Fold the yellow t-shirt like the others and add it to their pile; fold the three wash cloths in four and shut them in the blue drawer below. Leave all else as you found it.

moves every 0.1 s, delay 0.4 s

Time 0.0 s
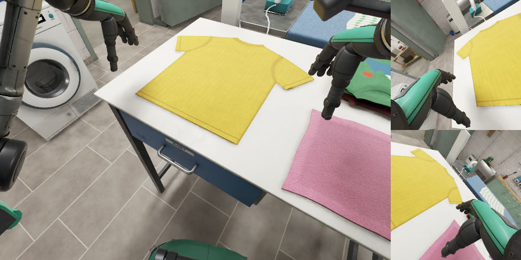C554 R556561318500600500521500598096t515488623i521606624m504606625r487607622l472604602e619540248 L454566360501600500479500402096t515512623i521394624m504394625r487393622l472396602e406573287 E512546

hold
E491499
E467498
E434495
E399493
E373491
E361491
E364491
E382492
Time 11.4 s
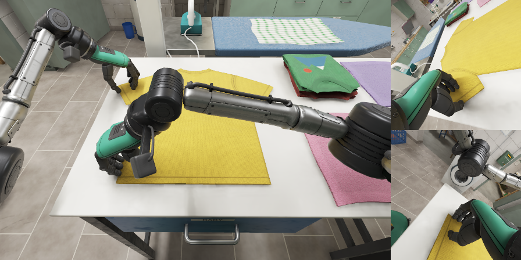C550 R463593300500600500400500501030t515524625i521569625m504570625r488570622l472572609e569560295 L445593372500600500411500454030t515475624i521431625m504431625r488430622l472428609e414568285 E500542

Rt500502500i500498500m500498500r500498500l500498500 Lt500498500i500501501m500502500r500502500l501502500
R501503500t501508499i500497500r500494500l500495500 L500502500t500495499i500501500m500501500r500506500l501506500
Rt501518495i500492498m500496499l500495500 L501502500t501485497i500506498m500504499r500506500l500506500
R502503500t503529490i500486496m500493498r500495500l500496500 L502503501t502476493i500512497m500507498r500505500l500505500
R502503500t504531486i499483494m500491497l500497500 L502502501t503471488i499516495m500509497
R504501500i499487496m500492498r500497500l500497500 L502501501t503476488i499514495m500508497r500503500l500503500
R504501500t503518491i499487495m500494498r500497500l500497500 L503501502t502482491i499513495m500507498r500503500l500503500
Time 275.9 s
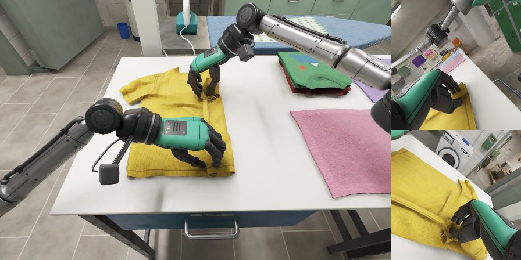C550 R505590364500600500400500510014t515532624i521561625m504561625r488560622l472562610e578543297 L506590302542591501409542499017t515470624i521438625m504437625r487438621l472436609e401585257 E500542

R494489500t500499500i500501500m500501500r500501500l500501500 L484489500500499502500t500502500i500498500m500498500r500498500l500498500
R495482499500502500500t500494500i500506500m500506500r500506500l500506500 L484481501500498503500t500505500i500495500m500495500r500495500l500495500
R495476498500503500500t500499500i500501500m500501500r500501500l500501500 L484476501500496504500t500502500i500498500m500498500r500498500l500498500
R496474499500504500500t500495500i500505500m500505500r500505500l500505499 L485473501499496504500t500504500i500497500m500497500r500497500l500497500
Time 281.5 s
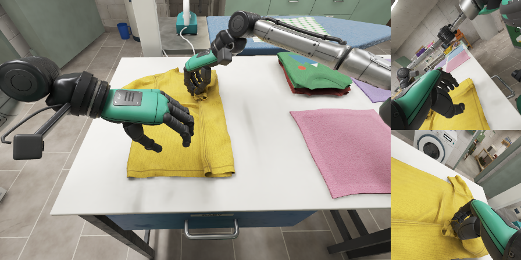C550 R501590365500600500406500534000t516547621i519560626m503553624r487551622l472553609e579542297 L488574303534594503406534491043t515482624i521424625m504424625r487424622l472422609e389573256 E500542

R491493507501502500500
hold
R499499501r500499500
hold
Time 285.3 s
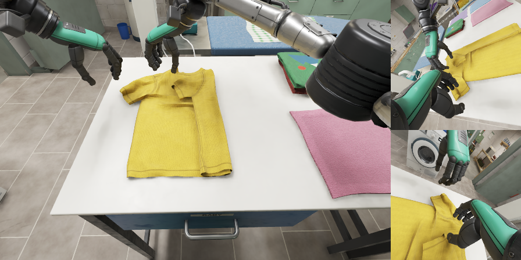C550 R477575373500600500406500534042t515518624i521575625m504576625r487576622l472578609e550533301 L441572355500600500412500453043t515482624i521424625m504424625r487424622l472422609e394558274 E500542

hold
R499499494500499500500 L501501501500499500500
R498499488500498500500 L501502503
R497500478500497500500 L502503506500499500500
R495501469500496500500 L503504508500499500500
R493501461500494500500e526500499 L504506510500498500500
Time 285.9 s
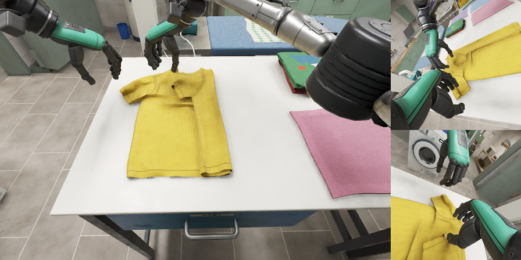C550 R477574373500600499406500534043t515518624i521576625m504576625r487576622l472578609e550533301 L440572355500600500412500453043t515482624i521424625m504424625r487424622l472422609e394558274 E500542

R492500455500493500500e525498498 L504507512500498500500
R492500451500493500500e524499497 L504508513500498500500
R491500449499493500500e520500497 L504508512500498500500
R491501450499492500500e516500497 L505509511500498500500
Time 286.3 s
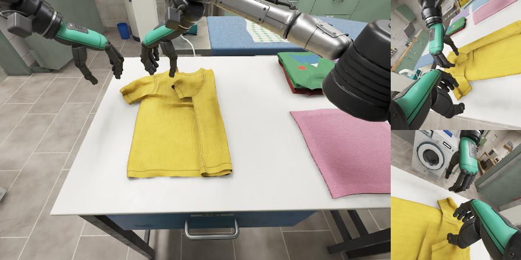C550 R475574365500600500405500530043t515518624i521576625m504576625r487576622l472578609e558534301 L441573357500600500413500451043t515482624i521424625m504424625r487424622l472422609e395559276 E500542

R492501452499492500500e512499498 L504509510501498500500
R492501457499493500500e509499498 L504508508501498500500
R493502461499495500500e507500498 L503508506
R494503466500496500500e504500499 L503507504500499500500
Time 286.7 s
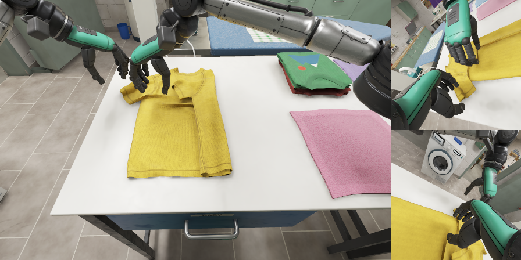C550 R472575345500600500402500520043t515518624i521576625m504576625r487576622l472578609e568533300 L443576362500600499414500449043t515482624i521424625m504424625r487424622l472422609e398559279 E500542

R494507469500496500500e503501499 L503507502
R494511471500495500500e501504500 L503509501500499500500
R495514471499496500500e501505500 L503508501
R495518472499496500500e500507500 L503510501
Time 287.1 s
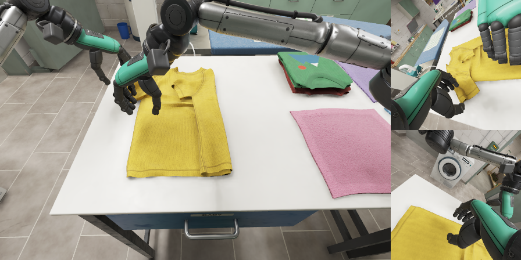C550 R468575325500600500401500510043t515518624i521576625m504576625r487576622l472578609e572533299 L445580366500600500415500447043t515482624i521424625m504424625r487424622l472422609e401560280 E500542

R495518474500497500500 L502508501
R496517477500497500500 L502507501500499500500
R496515481500497500500 L501507500
R497512486 L501504500
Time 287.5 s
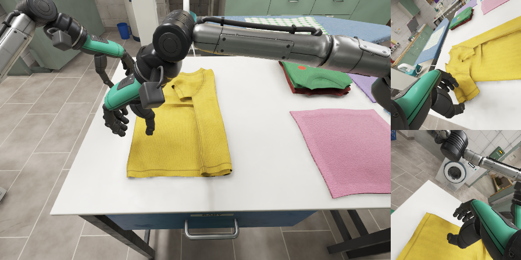C550 R466579315500600500400500505043t515518624i521576625m504576625r487576622l472578609e573534299 L446583367500600500416500446043t515482624i521424625m504424625r487424622l472422609e401561280 E500542

R498509491 L500503500
hold
hold
R500499500
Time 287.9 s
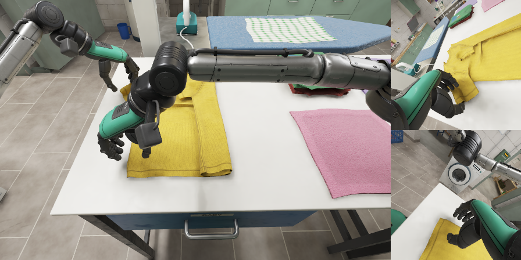C550 R464587305501600500400501500043t515518624i521576625m504576625r487576622l472578609e572537299 L447587367500600500417500445043t515482624i521424625m504424625r487424622l472422609e402563280 E500542

hold
hold
R500501500 L501502499
R500503500 L502504498
R500505499 L502507498
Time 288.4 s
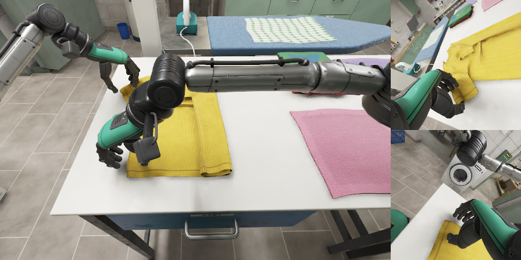C550 R464589303500600500400500500043t515518624i521576625m504576625r487576622l472578609e572538299 L447588367500600500416500445043t515482624i521424625m504424625r487424622l472422609e402563280 E500542

R500506499 L502509498
R500506500 L503510497
R500506500 L502509497
R500506500 L501507499
R500505499 L500505500
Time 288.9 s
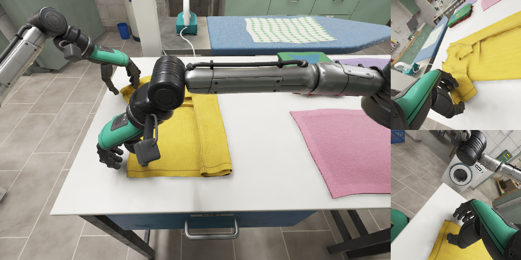C550 R464590303500600500400500500043t515518624i521576625m504576625r487576622l472578609e572538299 L447590367500600500417500445043t515482624i521424625m504424625r487424622l472422609e402564279 E500542

hold
R500501500t501503500i500497500m500497500r500497500l500498500 Lt500497500i500502500m500502500r500503500l500502500
Rt501505500i500498500m500499500r500494500l500494500 Lt500495499i500501500m500501500r500505500l500505500
R501501500t502513498i500494499m500497499 L501501501t501487498i500505500m500503500r500505500
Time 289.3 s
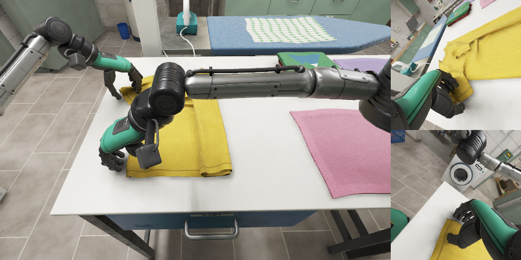C550 R464593303501600500400501500043t515518624i521576625m504576625r487576622l472578609e572540299 L448593366500600500416500445043t515482624i521424625m504424625r487424622l472422609e401565278 E500542

R502501500t500504500i500496500m500496500l500498500 L502501501t500497500i500504500m500504500
R502501500t500505500i500497500m500498500r500497500l500496500 L502501501t500498501i500504501m500504501r500504500l501504500
R503501500t501516496i500491498m500494499r500496500l500496500 L502501502i500504500m500504500
R504501500t503531489i499482495m500490497r500495500l500495500 L503502502t500497500i500505500m500505500r500505500l500505500
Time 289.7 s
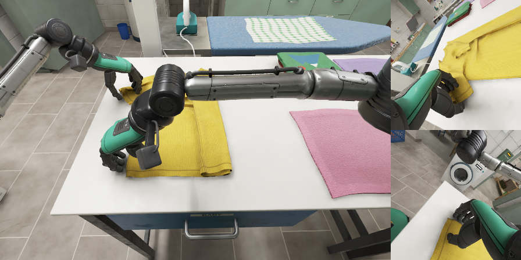C550 R464593303501600500400501500040t515519624i521574625m504574625r487573622l472576609e571540299 L448594366501600500416501445039t515479624i521425625m504425625r487427622l472424609e401566278 E500542

R504501500t504533486i499481494m500489497r500496500l500496500 L503502502t500496500i500506500m500505500l500504500
R504500500i499486496m500491498r500495500l500495500 L503501503t500496500m500504500r500506500l500505500
R504499500t502517492i500486496m500493499r500495500l500495500 L503502503t500496500i500505500m500504500l500504500
R504499500i500484495m500494499r500495500l501495500 L504502502t500496500i500506500m500504500r500506500l500506500
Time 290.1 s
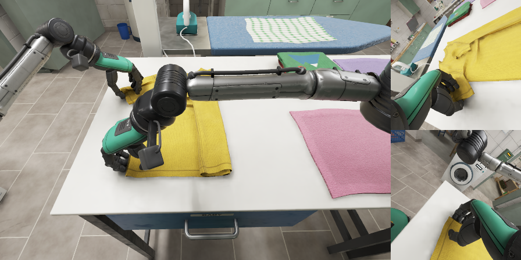C550 R465593303501600500400501500017t516534622i521565624m504569624r487568622l472570610e573540299 L449594367501600500416501445029t515474624i521431625m504431625r487432622l473430609e402566279 E500542

R505500500t503517491i499482493m501493498r500495500l501495500 L504502502t500496500i500505500m500504501r500506500l500506500
R505500500t503518491i499481493m501492498r500496500l500496500 L503502502t500496500i500505500m500504501r500506500l500506500
Rr500497500l500497500 L502502501t500496500i500505500m500504500r500506500l500506500
Rt503519490i499480492m500492497r500498500l500498500 Lt500495500i500505500m500505500r500506500l500506500
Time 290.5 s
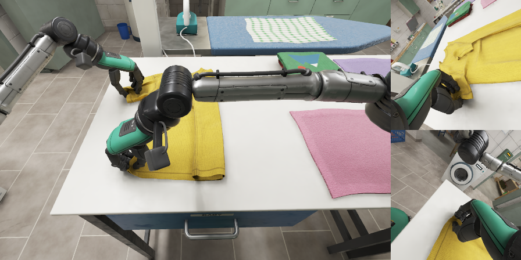C550 R467594303500600500400500500000t516548618i521560624m504560623r487562622l472564610e574540298 L450594368501600500416501445019t515470624i521437625m504436625r487438622l472435609e403565280 E500542

R500500500500499500500t502520490i497479492m500491497r500497500l500497500 L500502500t500495500i500505500m500505500r500506500l500506500
Rt502520489 Lt499495500i500506500m500505500r500506500l500506500
Ri498478491r500498500 Lt499494500i500506499m500505500
Rt503522488i498477491m501490496r500498500l500498500 Lt500492499i500507498m500505500
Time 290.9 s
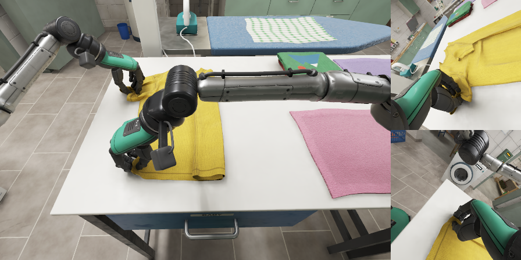C550 R468593303500600500400500500000t517548618i523560625m505558624r487557622l472559610e576540298 L452593369501600500417501445008t515465625i521444625m504442625r487445622l472443610e404565281 E500542

Lt500494499i500503499m500506500
Ri498477490 Lt501488496i499507497m501503498
Rt504523487i499476490m500489495r500498500l500498500 Lt502472489i498516494m501507496
Lt505460480i497523490m501510494
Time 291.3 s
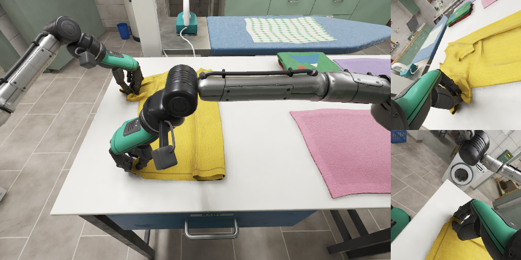C550 R468593303500600500400500499000t516548619i522560626m504558625r487554622l472556610e576540298 L452593369501600500417501445001t515463626i521447626m504447626r487452622l472450610e404565281 E500542

Rt503523487 Lt505457476i496525488m501511494
Ri500475490 Li495525488m501512494
hold
Rt505524486i500475489 Lt506458477
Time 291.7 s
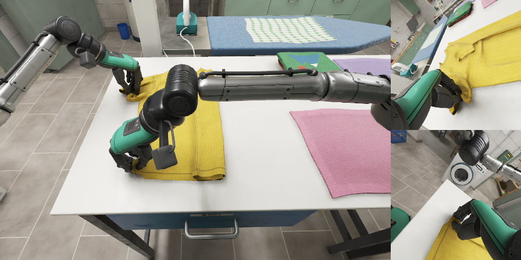C550 R468593303500600500400500499000t516549619i522560626m504557625r487553622l472554610e576540298 L452593369500600500417500445000t515462626i522447626m504449626r487453622l472451610e404565281 E500542

Rm502489495r500499500l500499500
Ri498475489
Ri496477490
hold
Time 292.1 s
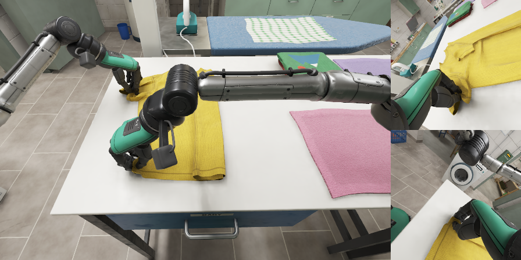C550 R468593303500600500400500499000t515549620i520560626m503557625r487551622l472553610e576540298 L452593369500600500417500445000t514459625i522447626m502450625r487453622l472451610e404565281 E500542

Rm500488494
Ri500476489
hold
hold
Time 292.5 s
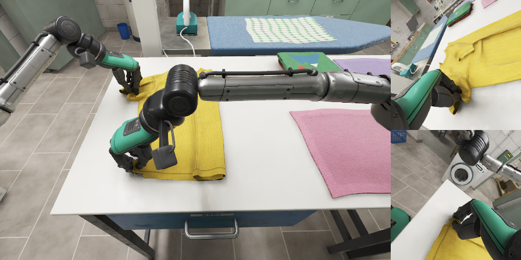C550 R468593303500600500400500499000t515549619i522558626m505557626r487551622l472552610e576540298 L452593369500600500417500445000t514458625i522447626m501450625r487453622l472451610e404565281 E500542

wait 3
R500500501500500501500 L501499500500501501500
R500498501 L502494500500502502500
R501496500500500502500e505497499 L505488501500504503500
R502494498500500503500i500475489e507497498 L506483501500506503500
R502493497500500504500e508499497 L507481500500507503500
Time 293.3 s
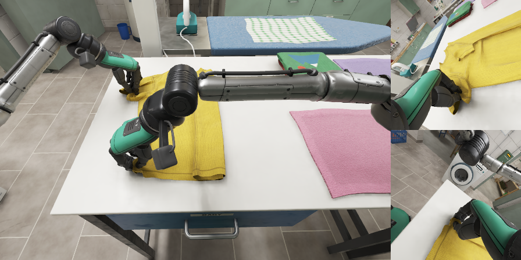C550 R468593303500600500400500499000t513549619i519559626m503558626r487551622l472552610e576540298 L452593369500600500417500445000t514458625i522447626m501450625r487453622l472451610e404565281 E500542

R502493498500501505500 L508481500500508503500
R502494499500500505500t505524486r500499500 L510484500501508504500
R503495499499500504500 L512487500501508504500
R503496499499500504500 L516487500501509504500
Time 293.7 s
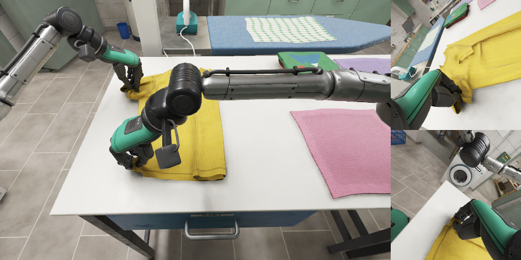C550 R469592302497600500400497499000t513549619i520559626m503558626r487551622l472552610e578540297 L453589369497600500414497450000t515458625i523447626m501450625r487453622l472451610e406563283 E500542

R503496499500500504500 L519486501502510503500
R505496499500500505500 L521487500502510504500
R505497499500500505500 L523489500502510504500
R505498499500500505500 L524491500502511504500
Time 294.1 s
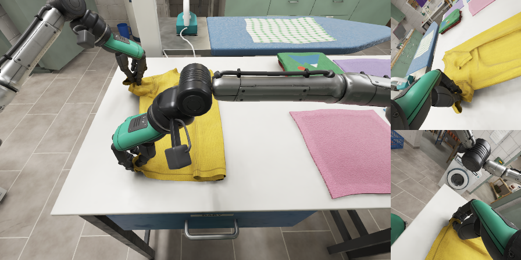C550 R469590302491600500400491499000t514549619i523558626m503557626r487550622l472552610e581541296 L457583369492600502409493459000t515458625i523447626m501450625r487453622l472451610e409559287 E500542

R505499499500500506500 L523495500502511504500
R506500499500500507500l500499500 L522499500503511504500
R506500499500500507500 L523502500503512504500
R506500499500500507500 L525504500503513504500
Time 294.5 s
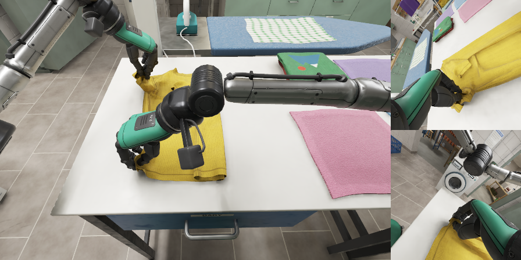C550 R471588302484599500401484499000t514549620i523558626m503557626r487550622l472552610e586543294 L465578369487599506404489473000t515458625i523447626m501450625r487453622l472451610e415555291 E500542

R506501500500500508500 L525506500502513504500
R506502499500500508500 L523508500502512504500
R506501499500500507500 L520509500502510504500
R506501500500500505500 L517510500501508503500
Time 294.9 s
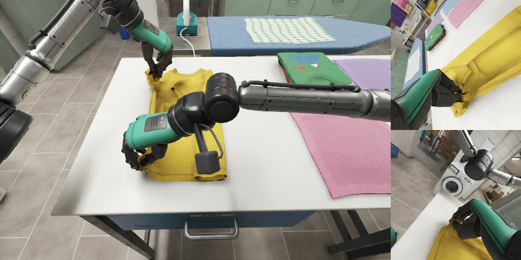C550 R473588301475597500403475499000t514549620i523558626m503557626r487550622l472552610e591546291 L474577370482598512402484488000t515458625i523447626m501450625r487453622l472451610e422553295 E500542

R505502500499500505500 L515511500501507502500
R505503500500500504500 L513513500501506502500
R505504499500500504500 L511514500500506502500
R504502499500500503500 L509511500500505501500
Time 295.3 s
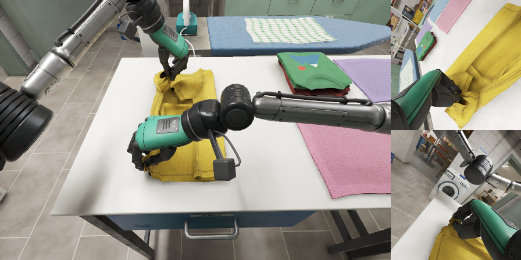C550 R475588301465594500406465499000t514549620i523558626m503557626r487550622l472551610e596549286 L483580370479596518403478505000t515458625i523447626m501450626r487453622l472451610e430552297 E500542

R502502499 L506507500
R501501500 L503504500500501500500
hold
hold
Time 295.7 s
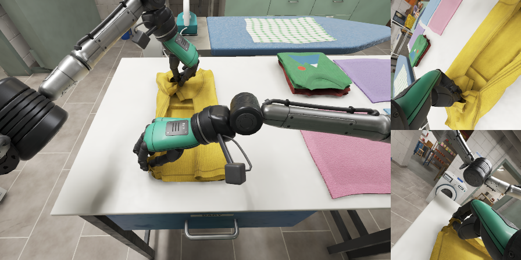C550 R477589302459591500409459499000t514549620i523558626m503557626r487550622l472551610e600552283 L489585370478595521404475514000t515458625i523447626m501450626r487453622l472451610e435552298 E500542

hold
hold
hold
hold
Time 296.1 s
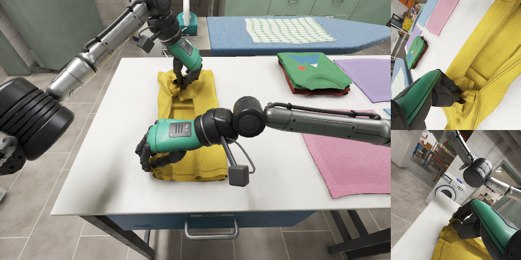C550 R477590301458591500409458499000t514549620i523558626m503557626r487550622l472551610e600553282 L491587370478595521405474516000t515458625i523447626m501450626r487453622l472451610e437552298 E500542

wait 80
R500498499 L501499499
R501495499 L502498500500501500500
R503493499 L504497500500502500500
R504492499 L506496501500502500500
R504493499 L507496500500502500500
R504494499500500501500 L506497500
R504497499 L505499501500502500500
R505500499500500501500 L504501501
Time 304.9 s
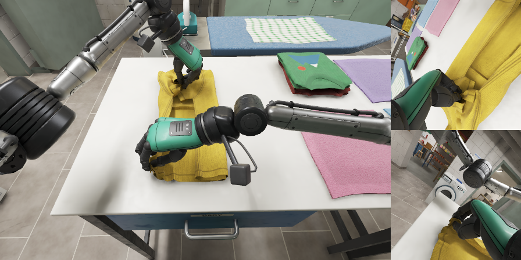C550 R478588301458591500409458499000t514549620i523558626m503557626r487550622l472551610e601552282 L492587370478595521405474518000t515458625i523447626m501450626r487453622l472451610e438551298 E500542

R506503499500500502500 L505502500500502500500
R506505499 L505502500
R506505499500500502500e506502494 L505502500
R506505500500500503500e506502494 L503503501501501500500
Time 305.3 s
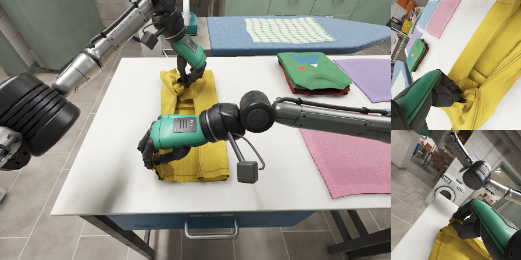C550 R480586301458591500409458500000t514549620i523557626m503557626r487550622l472551610e602552281 L494586371479595522405474520000t515458625i523447626m501450626r487453622l472451610e440550299 E500542

R505504500 L502502501
R503503500 L502501500500501500500
hold
R500500499
